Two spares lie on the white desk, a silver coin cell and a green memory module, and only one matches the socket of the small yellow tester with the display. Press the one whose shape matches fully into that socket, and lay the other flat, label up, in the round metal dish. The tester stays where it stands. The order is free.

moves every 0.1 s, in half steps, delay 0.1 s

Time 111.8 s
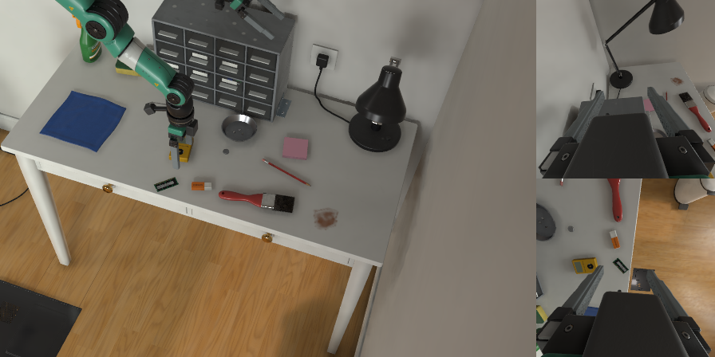C553 R463858540500600500470500405080e422754553 L525815625580554475470500405080e417779659

hold
B501499497
B505498489
B509496477
B515494464
B519491452
B523489442
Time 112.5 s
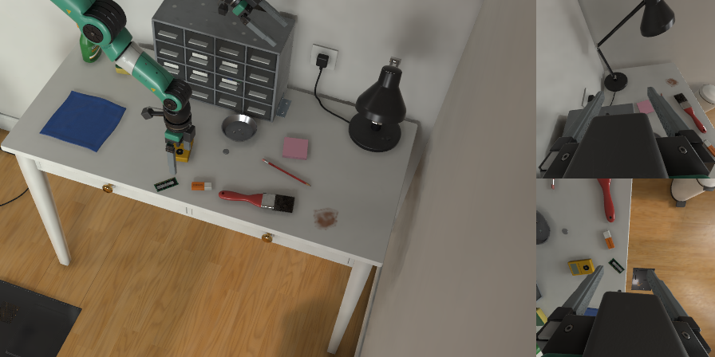C553 R460858531500600500463500407080e420754545 L528815612578554469463500407080e425779652

B526487434
B529486426
B532484420
B533483416
B534483414
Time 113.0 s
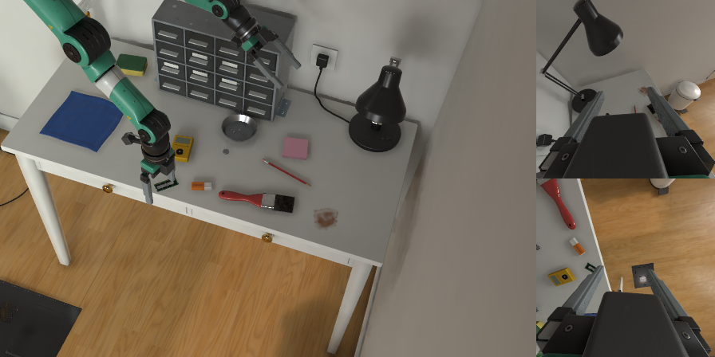C553 R447858503500600500442500419080e411754526 L533815565568554451442500419080e443779627

B533483414
B533483415
B532484419
B530485424
B527487431
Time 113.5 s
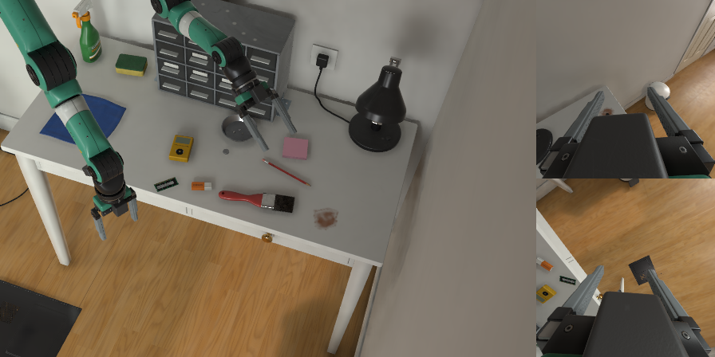C553 R424858474500600500421500439080e395754507 L523815510552554434421500439080e455778596

B524488440
B520490449
B516493460
B511495472
B506498485
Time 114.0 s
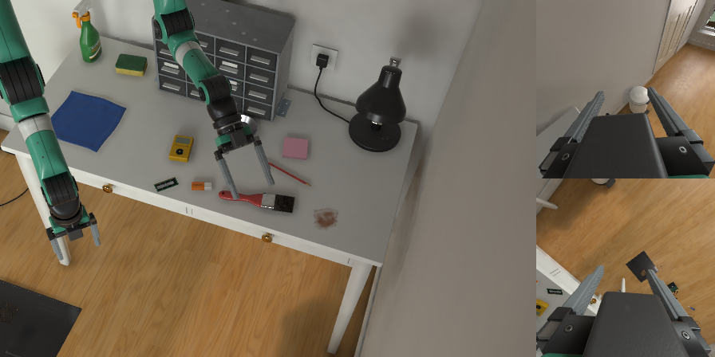C553 R404858461500600500411500454080e384754499 L509815477539554425411500454080e457779576

hold
hold
hold
hold
hold
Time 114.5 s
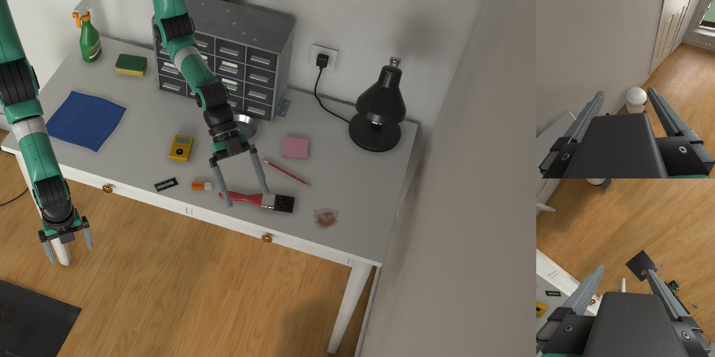C553 R403858460500600500410500456080e384754499 L508815475537554425410500456080e457779576

L491510502500498506500
L482524505500496513466
L461550511502490528500
L444574521505484539500
L428594530508478550500
L419602538508474555500
